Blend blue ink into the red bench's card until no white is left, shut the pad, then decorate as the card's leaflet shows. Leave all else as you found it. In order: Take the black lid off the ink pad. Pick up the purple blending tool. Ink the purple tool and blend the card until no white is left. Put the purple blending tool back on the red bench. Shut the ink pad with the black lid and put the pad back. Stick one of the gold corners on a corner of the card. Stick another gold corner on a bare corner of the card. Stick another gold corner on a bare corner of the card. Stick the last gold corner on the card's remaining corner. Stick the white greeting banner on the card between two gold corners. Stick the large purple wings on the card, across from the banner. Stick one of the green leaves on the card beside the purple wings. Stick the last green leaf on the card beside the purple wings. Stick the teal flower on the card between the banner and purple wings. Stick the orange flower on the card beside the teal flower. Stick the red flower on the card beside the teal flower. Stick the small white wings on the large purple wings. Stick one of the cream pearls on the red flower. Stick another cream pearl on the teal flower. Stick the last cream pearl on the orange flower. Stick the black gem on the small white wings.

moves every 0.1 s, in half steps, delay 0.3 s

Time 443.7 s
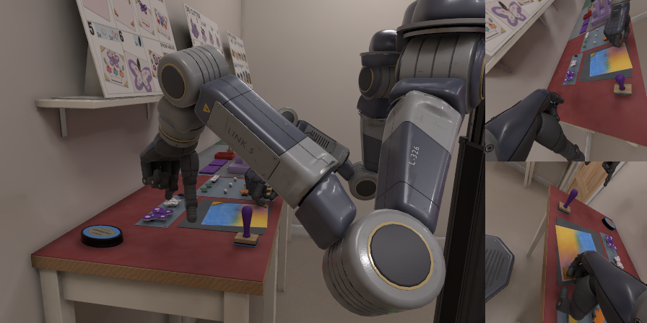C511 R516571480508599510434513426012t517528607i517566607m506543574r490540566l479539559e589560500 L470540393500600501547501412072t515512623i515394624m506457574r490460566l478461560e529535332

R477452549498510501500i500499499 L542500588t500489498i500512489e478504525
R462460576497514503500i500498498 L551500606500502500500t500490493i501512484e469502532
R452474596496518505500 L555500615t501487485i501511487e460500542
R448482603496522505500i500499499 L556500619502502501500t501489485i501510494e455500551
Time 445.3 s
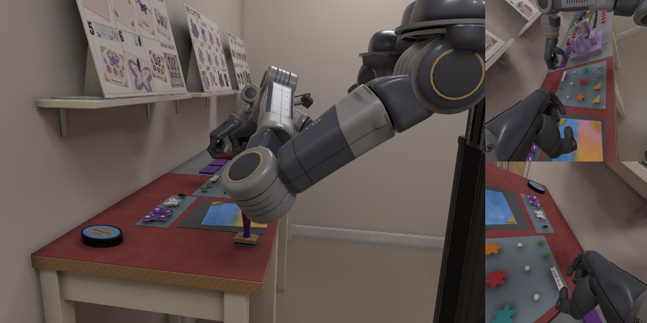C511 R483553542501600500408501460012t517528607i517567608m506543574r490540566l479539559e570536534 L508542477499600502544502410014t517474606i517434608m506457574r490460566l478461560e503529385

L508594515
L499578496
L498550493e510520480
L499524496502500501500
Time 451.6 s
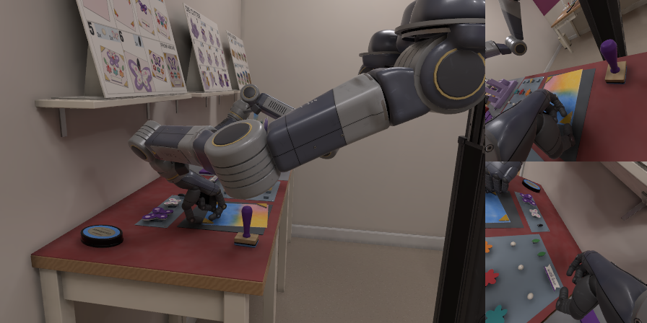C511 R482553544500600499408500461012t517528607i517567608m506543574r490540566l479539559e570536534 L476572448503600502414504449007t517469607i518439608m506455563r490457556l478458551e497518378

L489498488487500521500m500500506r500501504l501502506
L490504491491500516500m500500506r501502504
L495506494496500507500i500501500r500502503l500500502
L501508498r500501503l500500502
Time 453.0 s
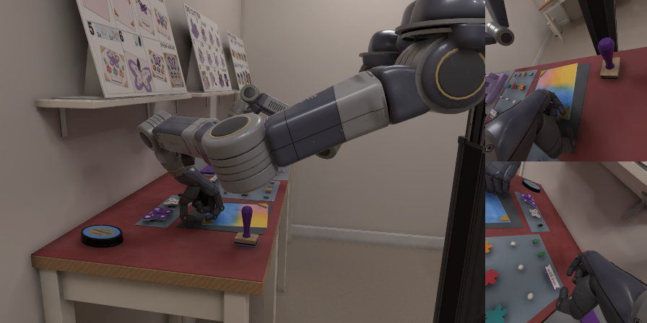C511 R482553544500600499408500461012t517528607i517567608m506543574r490540566l479539559e570536534 L473571446489599493415487449013t517473607i518434607m506457574r490460566l479461560e496515376

L558474576506446495500i500500499e505512504
L571490591506434495500e510526507
L577498597508430494500e510526514
L577500599509430497500
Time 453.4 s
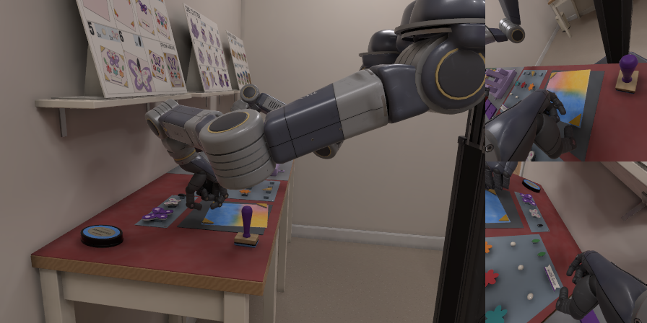C511 R482553544500600499408500461012t517528607i517567608m506543574r490540566l479539559e570536534 L477564452490599492423487438013t517473607i517433608m506457574r490460566l479461560e495514375

L577500599509430499500
L579500597509430499500
L577500597511430499500
L574500594510432501500
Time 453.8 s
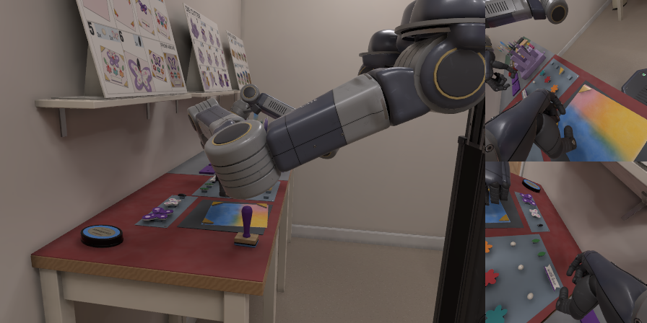C511 R482553544500600499408500461012t517528607i517567608m506543574r490540566l479539559e570536534 L493563473497600493463493407013t517473607i517433608m506457574r490460566l479461560e497518378

L570502586510438503500e523504591
L562504578509444505500e530502593
L542510553507460504500
L523516526504478501500
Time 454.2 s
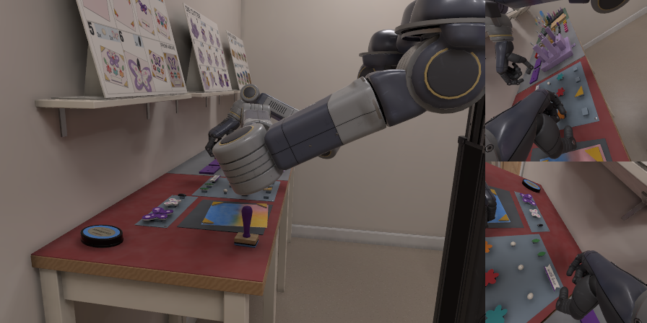C511 R482553544500600499408500461012t517528607i517567608m506543574r490540566l479539559e570536534 L509563494501600499514499401013t517473607i517433608m506457574r490460566l479461560e500521392

L510514509
hold
L502500499499500502500
hold
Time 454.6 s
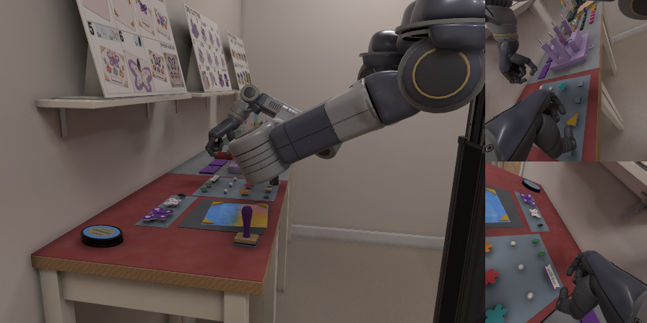C511 R482553544500600499408499461012t517528607i517567608m506543574r490540566l479539559e570536534 L519565507499600503542503410013t517473607i517433608m506457574r490460566l479461560e505522406

hold
L501506496502500501500
L501516496
L501520496
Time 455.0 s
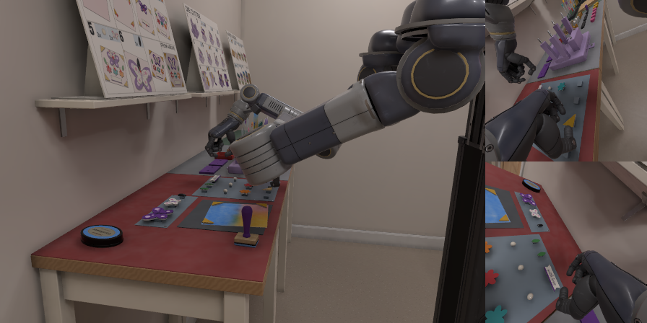C511 R482553544500600499408500461012t517528607i517567608m506543574r490540566l479539559e570536534 L519566507498600503543503410013t517473607i517433608m506457574r490460566l479461560e506522407

L501516498
L502510499
hold
hold
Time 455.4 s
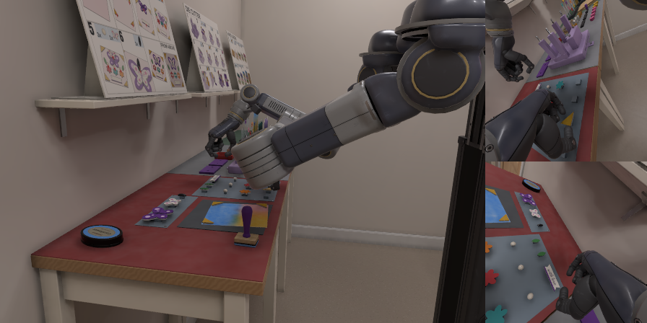C511 R482553544500600499408500461012t517528607i517567608m506543574r490540566l479539559e570536534 L519569507498600503543504410013t517473607i517433608m506457574r490460566l479461560e506524406

hold
Lt500495499i500505500
hold
Lt500496500i500505500
Li500504500
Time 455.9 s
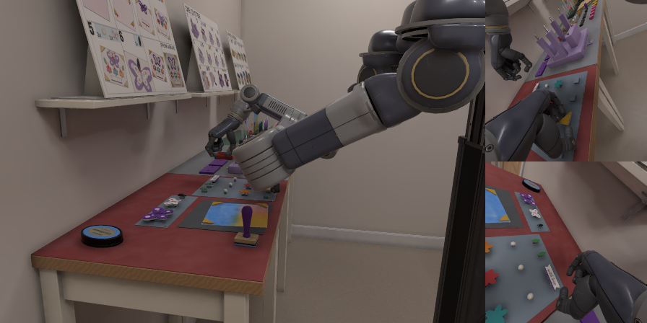C511 R482553544500600499408500461012t517528607i517567608m506543574r490540566l479539559e570536534 L519571507498600503543504410013t517473607i517433608m506457574r490460566l479461560e507524406

Lt500501499i500501499l500500499
Lt501499498i501503498m500500497r500500497l500500498
L501492498l501500497
L501476496t501497499i501504499m500500497r500500497
L499464477t500496499m500500497r500500497l501500497
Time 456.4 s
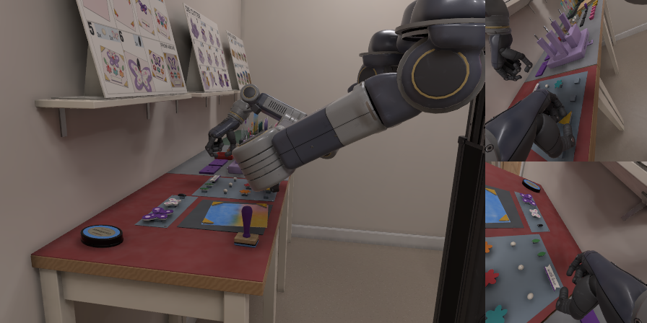C511 R482553544500600499408500461012t517528607i517567608m506543574r490540566l479539559e570536534 L519571507498600503543504410007t517469606i518439607m506457574r490460566l479461559e507524406

L493466441500496500500i501505498m500500497r500500497e479496454
L486476408i501506498m500500497r500500497l500500498e475506423
L483490384500496500500t500496498m500500497r500500497l500500498e482520396
L482500373500494500500e492526383
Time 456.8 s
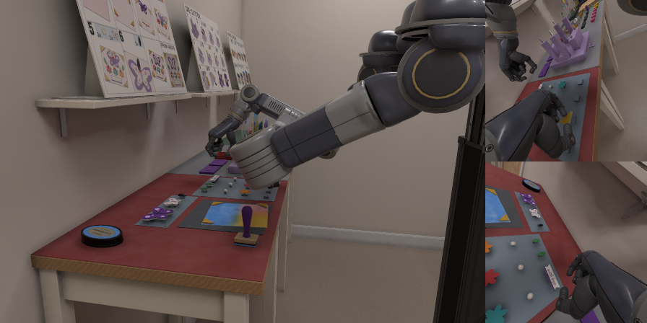C511 R482553544500600499408499461012t517528607i517567608m506543574r490540566l479539559e570536534 L519565504498600504544504410006t518469606i518439608m506456569r490460561l479461556e506523405

L483502371498494499500m500500497r500499498l500499498e503522375
L483502371498494499500e516518373
L483502369498494499500e526510366
L484504376498494499500m500499499r499499499l500499499e535502371
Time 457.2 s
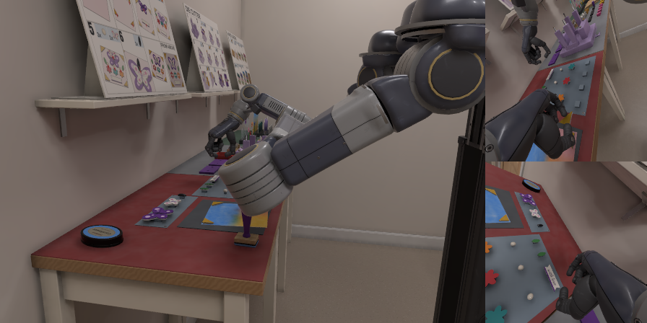C511 R482553544500600499408500461012t517528607i517567608m506543574r490540566l479539559e570536534 L515563479498600504548505412006t518469607i519439608m506456566r490460558l479461553e502527384

L486508389e543494381
L490514415498498499500
L494522452498498499500i500506497m500499499r500498499l500499499
L498520480
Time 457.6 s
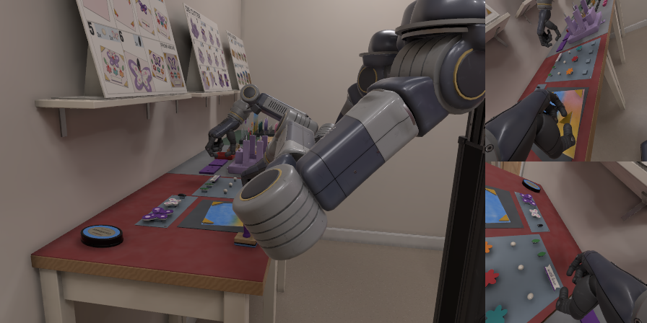C511 R482553544500600499408499461012t517528607i517567608m506543574r490540566l479539559e570536534 L511564453498600504551505414006t518469607i519439609m506456563r490459557l478459552e508530355

L500510494
hold
L502500499
hold
